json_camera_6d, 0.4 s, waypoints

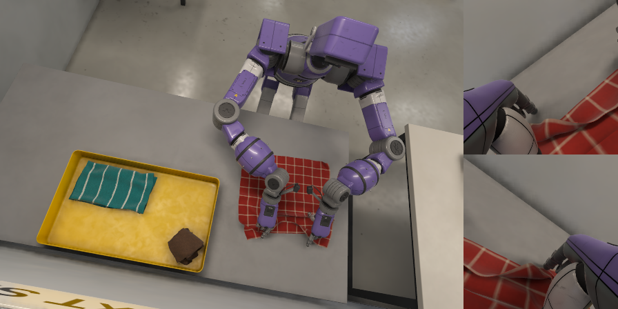R 128 261 1066, -12 41 91, -16 89 -42, 67, tips 16 -9 124, 15 102 125, 6 43 74, -10 40 66. L 304 295 1078, -13 41 90, 16 -89 43, 74, tips 15 15 121, 15 -104 124, 6 -44 74, -10 -40 66. Base. Camera 1882, 12 -36 -93
{"right": {"position": [0.128, 0.261, 1.066], "rotation": [0.979, 0.198, 0.045, -0.161, 0.892, -0.422], "gripper": 0.067, "thumb": [0.016, -0.009, 0.124], "index": [0.015, 0.102, 0.125], "middle": [0.006, 0.043, 0.074], "ring": [-0.010, 0.040, 0.066]}, "left": {"position": [0.304, 0.295, 1.078], "rotation": [-0.978, -0.202, -0.046, 0.164, -0.890, 0.426], "gripper": 0.074, "thumb": [0.015, 0.015, 0.121], "index": [0.015, -0.104, 0.124], "middle": [0.006, -0.044, 0.074], "ring": [-0.010, -0.040, 0.066]}, "base": [0.000, 0.000, 0.000]}

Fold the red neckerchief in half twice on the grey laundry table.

{"right": {"position": [0.127, 0.269, 1.066], "rotation": [0.979, 0.197, 0.045, -0.160, 0.892, -0.423], "gripper": 0.063, "thumb": [0.016, -0.007, 0.125], "index": [0.015, 0.104, 0.125], "middle": [0.006, 0.043, 0.074], "ring": [-0.010, 0.040, 0.066]}, "left": {"position": [0.303, 0.301, 1.076], "rotation": [-0.978, -0.202, -0.046, 0.162, -0.886, 0.435], "gripper": 0.070, "thumb": [0.014, 0.011, 0.123], "index": [0.015, -0.104, 0.124], "middle": [0.006, -0.043, 0.073], "ring": [-0.010, -0.040, 0.066]}, "base": [0.000, 0.000, 0.000]}
